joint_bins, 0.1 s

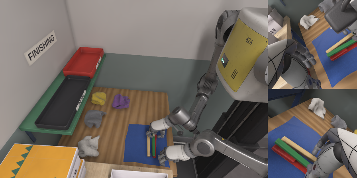R joints -5 1 -61 91 -37 -69 65, 372 61 54, 0 0 -100, 100 4 0, 13, tips 16 30 122, 18 71 124, 7 47 80, -11 43 71. L joints -30 22 -36 124 -22 -57 40, 310 211 102, 0 0 -100, -100 0 0, 40, tips 14 -23 134, 25 -79 136, 6 -79 136, -12 -79 131. Torso joints 936. Base. Camera 495 572 885, 3 -75 -66, -100 -8 4

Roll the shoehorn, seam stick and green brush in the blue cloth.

125 136 127 138 132 130 122 33 128 128 128 128 128 128 128 128 128 128 128 128 128 128 128 128 128 128 128 97 128 128 128 128 128 128 128 128 128 128 128 128 128 128 128 128
